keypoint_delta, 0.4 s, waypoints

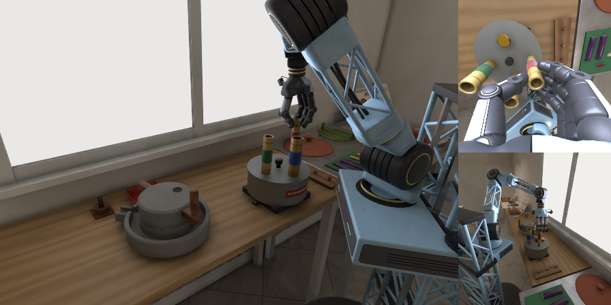R 263 350 1051, 11 99 5, 89 -12 44, 24, tips 0 -23 176, 30 13 176, 0 25 179, -30 13 176. Camera 657, 1 42 91, 100 -2 0

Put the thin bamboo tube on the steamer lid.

R500520500513497506486501493t500507498i500501500m500488496r500501500
